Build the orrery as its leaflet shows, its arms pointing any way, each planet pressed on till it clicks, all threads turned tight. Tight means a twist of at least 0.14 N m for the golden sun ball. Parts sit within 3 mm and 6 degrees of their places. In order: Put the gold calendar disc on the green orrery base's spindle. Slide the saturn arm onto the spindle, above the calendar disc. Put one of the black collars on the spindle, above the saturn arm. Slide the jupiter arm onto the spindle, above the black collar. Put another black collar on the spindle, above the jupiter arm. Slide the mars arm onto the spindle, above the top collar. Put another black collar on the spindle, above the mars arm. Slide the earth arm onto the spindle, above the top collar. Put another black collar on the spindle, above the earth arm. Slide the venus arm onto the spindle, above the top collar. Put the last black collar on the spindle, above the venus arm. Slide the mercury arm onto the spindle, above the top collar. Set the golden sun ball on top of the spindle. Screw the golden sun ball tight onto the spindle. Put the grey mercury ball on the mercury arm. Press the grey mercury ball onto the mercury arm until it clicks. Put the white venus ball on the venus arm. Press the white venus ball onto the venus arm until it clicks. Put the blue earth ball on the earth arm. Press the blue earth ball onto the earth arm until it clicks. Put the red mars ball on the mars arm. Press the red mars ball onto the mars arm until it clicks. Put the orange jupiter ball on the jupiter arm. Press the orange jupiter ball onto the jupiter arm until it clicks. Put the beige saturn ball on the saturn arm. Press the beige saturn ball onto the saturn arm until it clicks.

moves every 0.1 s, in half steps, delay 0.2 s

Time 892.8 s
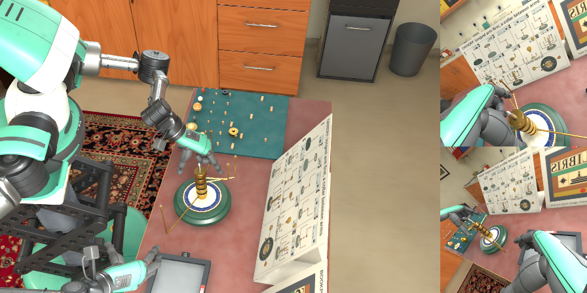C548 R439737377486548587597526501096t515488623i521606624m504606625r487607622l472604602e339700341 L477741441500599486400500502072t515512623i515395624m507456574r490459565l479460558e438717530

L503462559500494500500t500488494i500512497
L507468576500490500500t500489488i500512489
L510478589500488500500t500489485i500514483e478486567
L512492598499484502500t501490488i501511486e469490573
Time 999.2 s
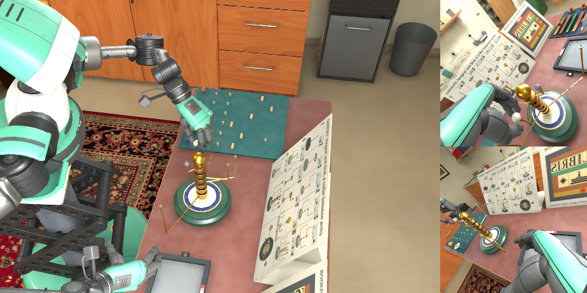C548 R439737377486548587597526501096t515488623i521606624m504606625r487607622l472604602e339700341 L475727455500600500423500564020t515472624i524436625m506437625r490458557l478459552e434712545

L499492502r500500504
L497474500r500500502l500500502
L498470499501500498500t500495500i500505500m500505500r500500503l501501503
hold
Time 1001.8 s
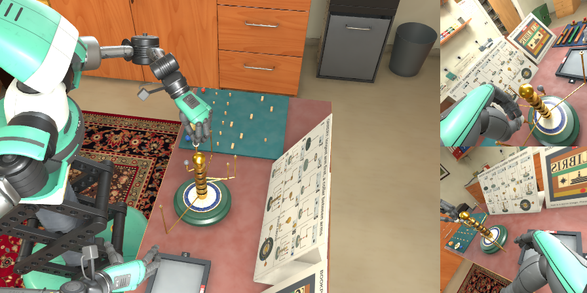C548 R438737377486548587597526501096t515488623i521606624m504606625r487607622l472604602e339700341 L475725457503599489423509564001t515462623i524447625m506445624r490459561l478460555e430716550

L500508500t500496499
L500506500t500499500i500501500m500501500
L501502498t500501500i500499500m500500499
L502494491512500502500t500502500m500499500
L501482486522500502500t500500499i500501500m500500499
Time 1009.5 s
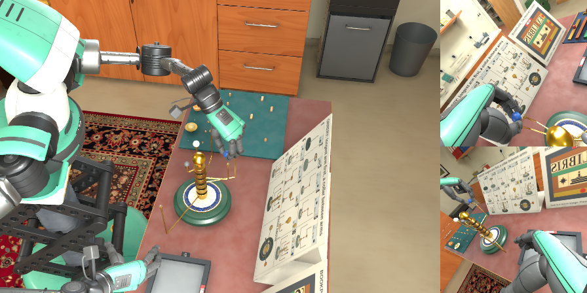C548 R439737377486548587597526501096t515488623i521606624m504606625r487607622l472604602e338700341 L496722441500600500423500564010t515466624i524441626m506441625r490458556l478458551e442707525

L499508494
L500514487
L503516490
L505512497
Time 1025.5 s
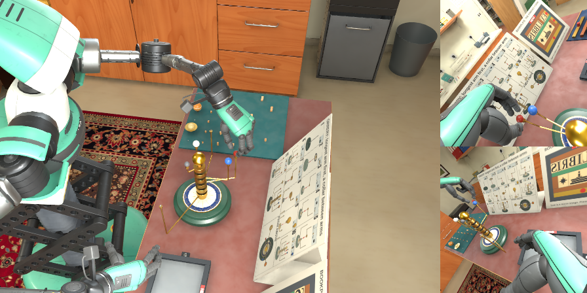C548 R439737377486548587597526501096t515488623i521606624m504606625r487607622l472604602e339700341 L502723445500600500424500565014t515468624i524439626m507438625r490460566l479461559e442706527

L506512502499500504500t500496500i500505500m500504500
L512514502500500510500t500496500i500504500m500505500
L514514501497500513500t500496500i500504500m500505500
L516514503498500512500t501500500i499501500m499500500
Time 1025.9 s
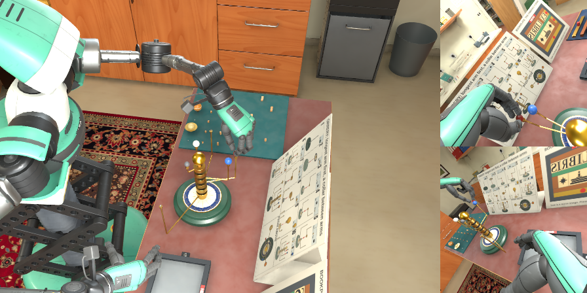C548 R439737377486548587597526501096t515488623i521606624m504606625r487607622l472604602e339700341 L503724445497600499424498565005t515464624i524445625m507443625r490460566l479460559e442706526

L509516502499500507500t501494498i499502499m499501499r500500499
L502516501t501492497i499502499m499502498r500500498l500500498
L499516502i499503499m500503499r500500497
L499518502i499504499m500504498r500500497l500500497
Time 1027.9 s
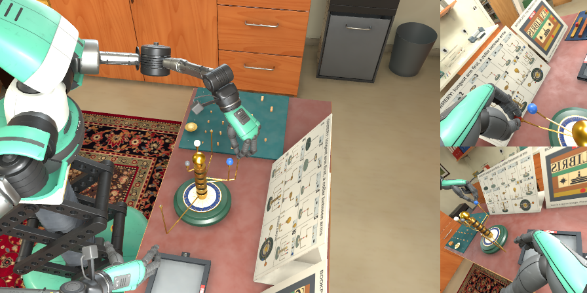C548 R438737377486548587597526501096t515488623i521606624m504606625r487607622l472604602e339700341 L505727445491600498424495565001t513461624i523447625m505443625r490457556l478459551e442707524

L502504501t500501500i500499500m500499500
L494498501501498496500t500501500m500498500
L490490500502498488500t500502500i500498500m500497500
L486482499501500486500t500502500i500497500m500497500
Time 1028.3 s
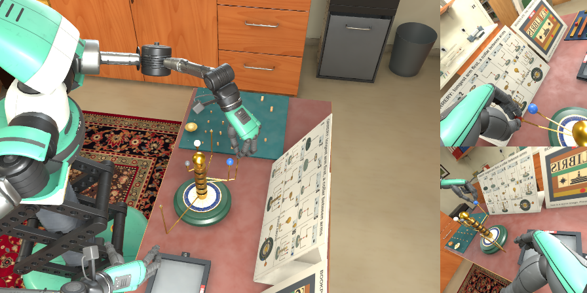C548 R439737377486548587597526501096t515488623i521606624m504606625r487607622l472604602e338700341 L505727445491600498425494565003t513463624i524446625m505443625r490457556l478459551e442707525

L484478500502502488500i500498500
L494476516501502493500t501507500i500491500m500493500r500502502l500501502
L505478538t501513500i500486500m500488500r500501504l501502505
L509490567t501516500i500482500m500485500r500501504l500501504
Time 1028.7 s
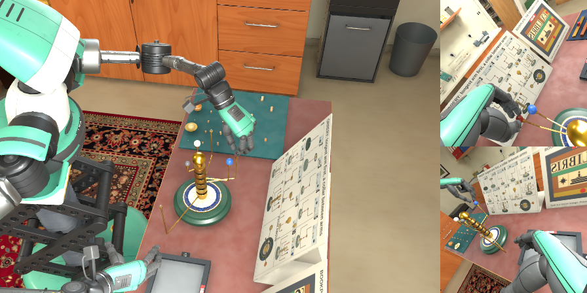C548 R439737377486548587597526501096t515488623i521606624m504606625r487607622l472604602e338700341 L503723446500600500424500565008t513465624i524444625m506440625r490458556l478459551e442706528

L510504591m501490500e480500562
L506516603t501506500r500501505l500500502
L496520603r500501505
L485526599
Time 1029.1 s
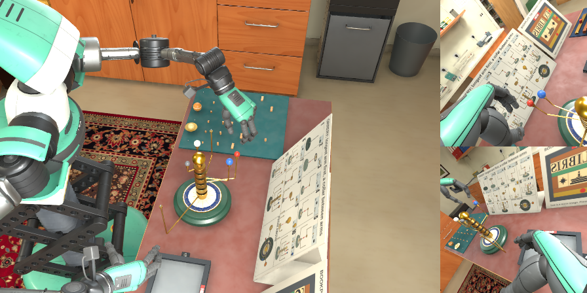C548 R439737377486548587597526501096t515488623i521606624m504606625r487607622l472604602e339699341 L505721461501600500424501565040t514480624i524426625m506425625r490459561l478460555e437707540

L478528599502498501500r500500502l500500502
L472532596
L466534594
L460536589l501500501
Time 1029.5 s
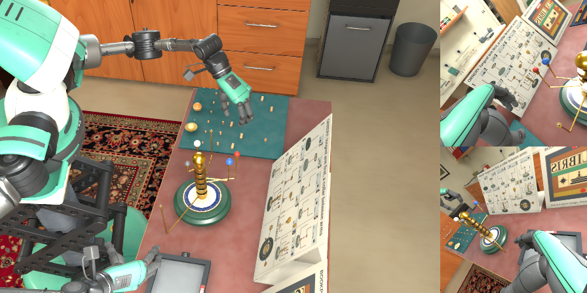C548 R439737377486548587597526501096t515488623i521606624m504606625r487607622l472604602e339699341 L501726483501600500424501565042t515481624i524425625m506425625r490460566l478460558e427712556

L456538588e428502568
L453540585e422496566
L451542584e418492559
L448542582e413484555
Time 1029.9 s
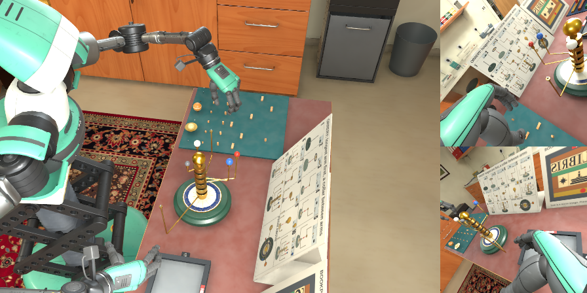C548 R439737377486548587597526501096t515488623i521606624m504606625r487607622l472604602e339699341 L492733502501600500424501565042t515481624i524425625m506425625r490460566l479460559e411713571

L445544579e410472550
L443546575
L442544574499500502500
L439546574
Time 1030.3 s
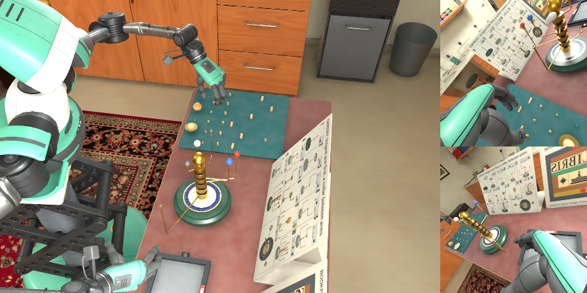C548 R439737377486548587597526501096t515488623i521606624m504606625r487607622l472604602e338699341 L480742519501600500424500565042t515481624i524425625m506425625r490460566l479460559e391708582

L439546571
L440548567
L446550562
L471550544
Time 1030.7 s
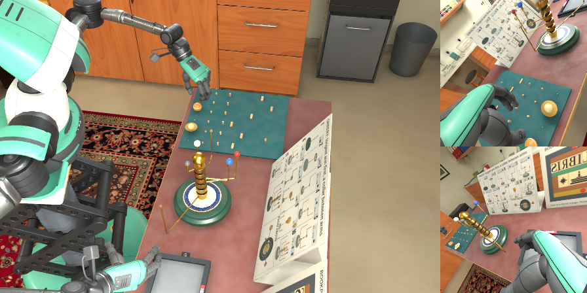C548 R439737377486548587597526501096t515488623i521606624m504606625r487607622l472604602e339699341 L467751535501600500424500565042t515481624i524425625m506425625r490460566l479460559e372692586

L497546523
L505532507
hold
L500502500
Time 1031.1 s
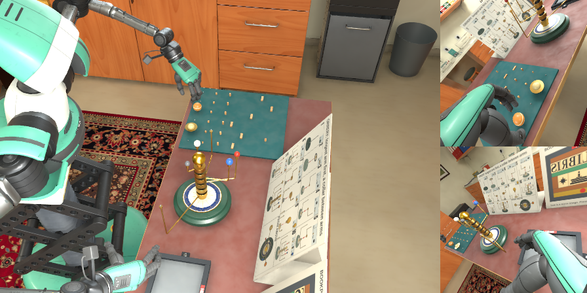C548 R439737377486548587597526501096t515488623i521606624m504606625r487607622l472604602e339699341 L462761542500600500424500565042t515481624i524425625m506425625r490460566l479460559e370689586

hold
L503504500
L516516500
L530528501
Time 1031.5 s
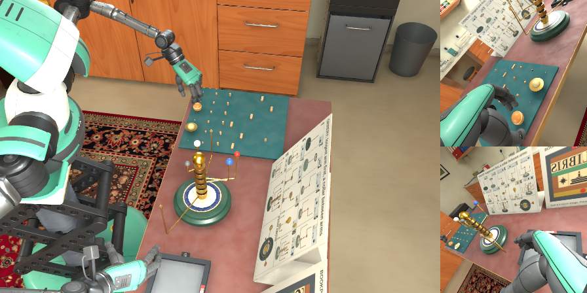C548 R439737377486548587597526501096t515488623i521606624m504606625r487607622l472604602e339699341 L462761542500600500424500565042t515481624i524425625m506425625r490460566l479460559e370690586

L533536501
L527538502t500499500i500502500m500501500
L514534501t500496500m500502499
L504528501t500499500m500501500
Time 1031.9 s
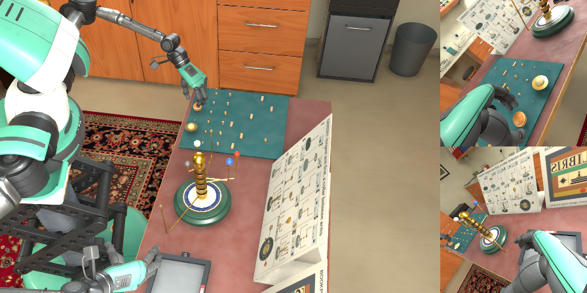C548 R439737377486548587597526501096t515488623i521606624m504606625r487607622l472604602e339699341 L468767543500600500424500565042t515481624i524425625m506425625r490460566l479460559e375698586

L500518500t500496500i500501500m500503500
Lt500501500m500500501
hold
Li500499500m500499500
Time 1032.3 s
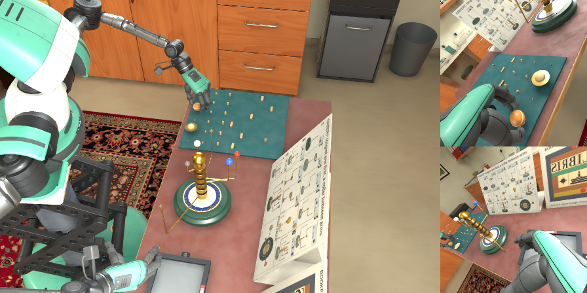C548 R439737377486548587597526501096t515488623i521606624m504606625r487607622l472604602e339699341 L469772543500600500424500565037t515478624i524427625m506427625r490460566l479460559e376701585

Lt500498500i500502500m500504499
Lt500496500i500504500m500506499
L500504500m500505500
Lt500496500i500504500m500504500
Lt500497500i500504500m500504500
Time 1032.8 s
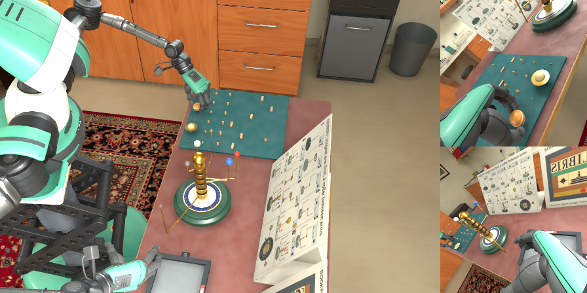C548 R439737377486548587597526501096t515488623i521606624m504606625r487607622l472604602e339699341 L469772543500600500424500565031t515477624i523430625m506432625r490460566l479460559e376701585

Lt500497500i500504500m500505500
Lt500501500i500504500m500499500
Li500504500m500499500
Lt500496499i500501500m500502499
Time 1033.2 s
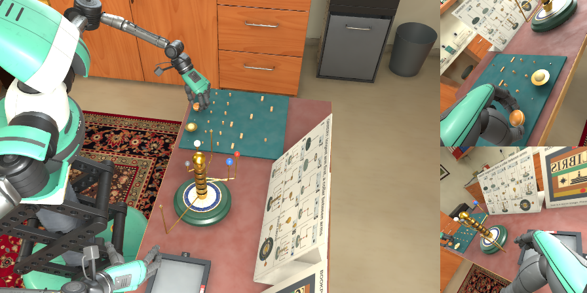C548 R439737377486548587597526501096t515488623i521606624m504606625r487607622l472604602e339699341 L469772543500600500424500565027t515476624i524434625m506434626r490460566l479460559e376701585

Lt501490498i500502499m500505498r500500498l500500499
L500498500t501491499m500505499r500500497l500500497
L501476496t500493499m500503499
L503450487t500493499i499503499m500504499r500500497
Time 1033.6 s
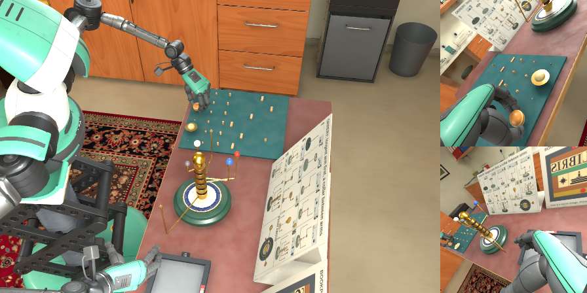C548 R439737377486548587597526501096t515488623i521606624m504606625r487607622l472604602e339699341 L469772543500600500424500565025t515474624i524434625m507434625r490460564l479460558e376701585

L510438459t500492498i499504499m499505498r500500497l501499498
L519436433l501499498
L522438417t501491498r500500497l501499498
L523440415t501490498i500505499m500505499l500500498
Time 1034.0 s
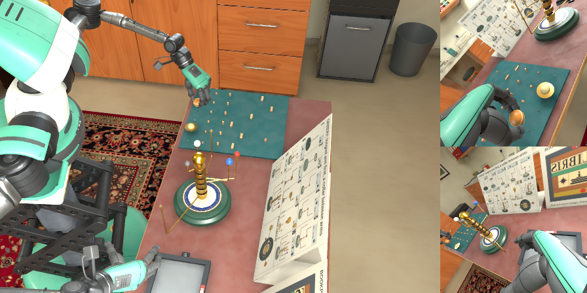C548 R439737377486548587597526501096t515488623i521606624m504606625r487607622l472604602e339699341 L471759535500600500424500565025t515474624i524434625m506435625r490460561l479460555e379701585

L523440415r500499497l500500498e562534481
L523440415l500500498
L522438414i499505499m500506498r500499498l500499498
L522440414t500490498r499499498
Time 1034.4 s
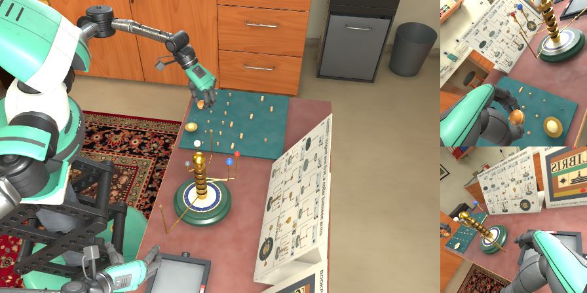C548 R439737377486548586597526501096t515488623i521606624m504606625r487607622l472604602e339699341 L477746517500600500424500565024t515474624i524434625m506435625r490459558l479459552e391709581

L522440414t500489498
L522440414r499499499
L522440414r500498499
L522440414501500498500t501488497
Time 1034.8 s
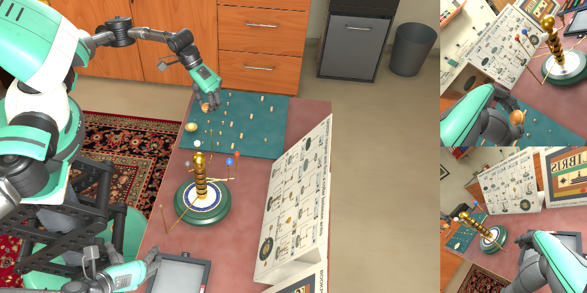C548 R439737377486548586597526501096t515488623i521606624m504606625r487607622l472604602e339699341 L482733498500600500424500565024t515474624i524434625m506435625r490458556l478458551e409714572

L520444416
L513452418i499506499m500506498e565472440
L499478432i499506498
L487504453
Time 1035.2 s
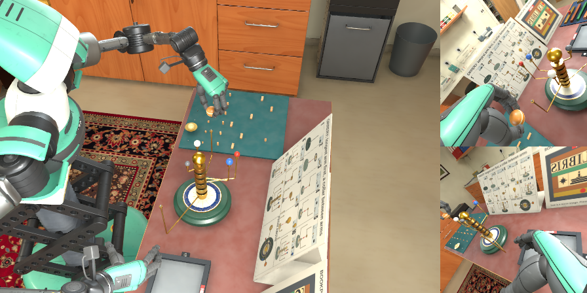C548 R439737377486548587597526501096t515488623i521606624m504606625r487607622l472604602e339699341 L486721480500600501424500565024t515473624i524434625m506435625r490457556l478458551e426710558

L486512476
hold
hold
hold
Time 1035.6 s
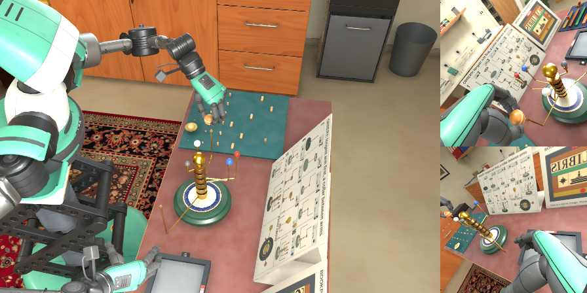C548 R439737377486548587597526501096t515488623i521606624m504606625r487607622l472604602e339699341 L484721474500600500424500565024t515474624i524434625m506435625r490457556l478458551e428710555

L500514497
L501522496
L503522497
L504514498
L504510498
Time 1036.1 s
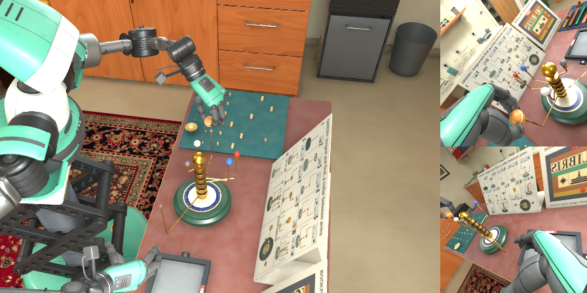C548 R439737377486548587597526501096t515488623i521606624m504606625r487607622l472604602e339699341 L484723473500600500424500565024t515474624i524434625m506435625r490457556l478458551e428712555

L503510500
L502512501
L500510500
hold
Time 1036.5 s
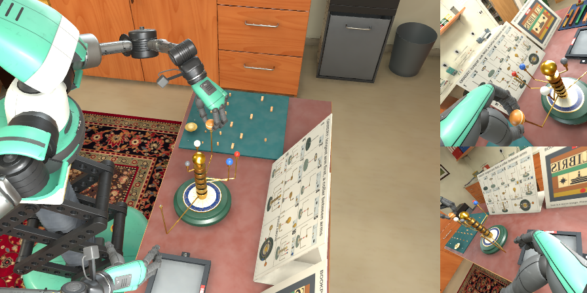C548 R439737377486548587597526501096t515488623i521606624m504606625r487607622l472604602e339699341 L485726473500600500424500565024t515474624i524434625m506435625r490457556l478458551e428713555

hold
hold
Lt500494499i500503500m500503499
Lt499500500i500501500m500501500
Lt500501500i500499500m500499500
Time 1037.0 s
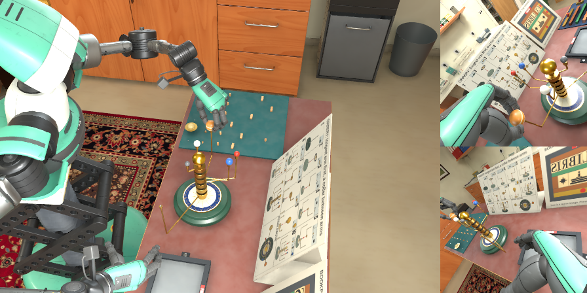C548 R439737377486548587597526501096t515488623i521606624m504606625r487607622l472604602e339699341 L485726473500600500424500565024t515474624i524434625m506435625r490457556l478458551e427713555

Lt500501500i500498500m500498500
Lt500501500i500497500m500497500
Lt500502500i500497500m500497500
Lt500504500i500496500m500495500r500502504l500500502
Lt500503500l500501503
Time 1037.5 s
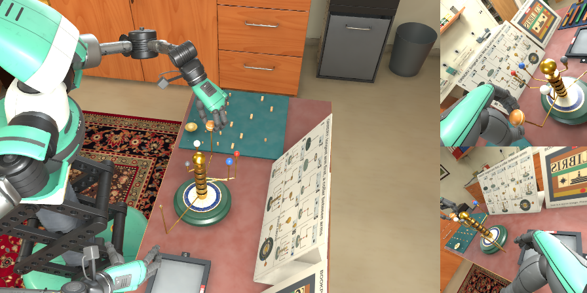C548 R439737377486548587597526501096t515488623i521606624m504606625r487607622l472604602e339699341 L485726473500600500424500565030t515476625i524431625m507432626r490457556l478458551e427713555

Lr500502507l501502506
Ll501502505
L499496502l500500503
L499482502r500500502l500500502
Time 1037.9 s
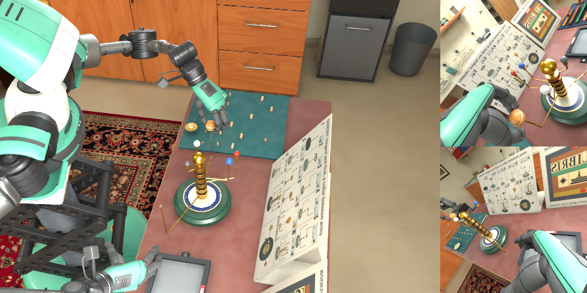C548 R439737377486548587597526501096t515488623i521606624m504606625r487607622l472604602e339699341 L485726473500600500424500565036t515479625i524428625m507428626r490459562l479460556e427713555

L497470500r500500502l500500502
L497468500499500502500r500500502
L498478499t500494500i500505500m500506500r500500502
hold
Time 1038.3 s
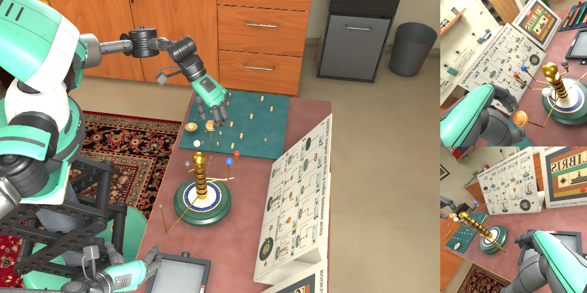C548 R439737377486548587597526501096t515488623i521606624m504606625r487607622l472604602e339699341 L485721473500600500424500565036t515479625i524428625m507428626r490459565l478461559e429711554

L500502500t500494500i500505500
L499506502t500495500i500505500m500506500
L499506502t500495500i500505500m500506500
L500506500t500495500i500505500m500506500
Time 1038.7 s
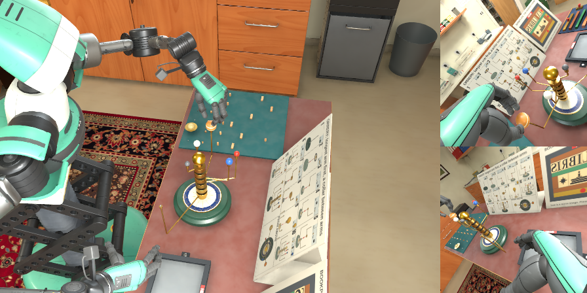C548 R439737377486548587597526501096t515488623i521606624m504606625r487607622l472604602e339699341 L485720473500600500424500565023t515472625i524434625m507435626r490459566l478461559e429710554

Lt500495500i500505500m500506500
L500506500t500495500i500505500m500506500
Lt500495500i500505500m500506500
L500506500t500495500i500506500m500506500
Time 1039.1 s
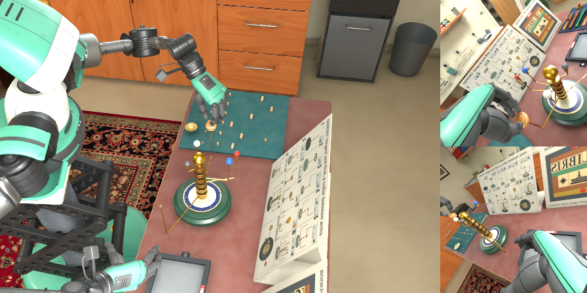C548 R439737377486548587597526501096t515488623i521606624m504606625r487607622l472604602e339699341 L485721473500600500424500565010t515466625i524440626m507442626r490459566l478461559e429710554

L501508506497500500500t500495500i500506500m500505500
L503514515492498501500t500495500i500506500
L505518519487498503500t500496500i500503500
L505520522486500504500t500494498i499503499m500503499r500500499
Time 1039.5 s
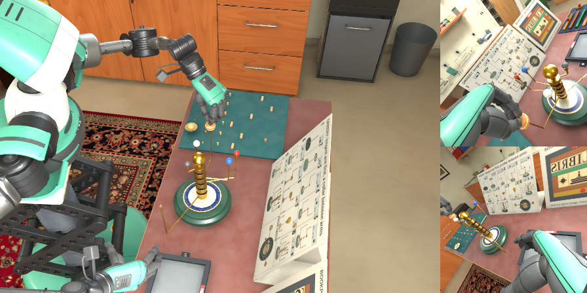C548 R439737377486548587597526501096t515488623i521606624m504606625r487607622l472604602e339699341 L485722474500600497423502564000t515461625i524447626m507449626r490459566l478461559e427712556

L504520517489502504500t501490497i498505498m499505498r500500497l500500498
L502520507t501489496i498506498m499506497l501500497
L500520500499500502500t501487495i498506497m499506496r500500497
L500524497t501487495r500500497l501499498
